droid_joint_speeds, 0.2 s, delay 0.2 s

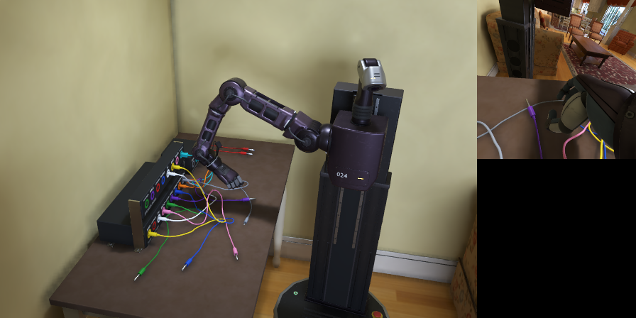R joints 0 119 -80 100 -11 65 47, 73 -438 100, -41 15 -90, 35 94 0, 14, tips 14 21 91, 14 58 91, 5 36 62, -8 33 56, -18 33 50. Torso joints 630. Base. Camera 1501 97 1054, -82 -30 -48, -35 94 1

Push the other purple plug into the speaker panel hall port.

[0.19, 0.01, -0.46, -0.06, 0.53, -0.02, -0.05, 0.83, 0.000, 0.000, 0.000, 0.000, 0.000, 0.000, 0.000, 0.000, 0.000, 0.000, 0.000, 0.000, 0.000, 0.000, 0.000, 0.000, 0.000, 0.000, 0.00]
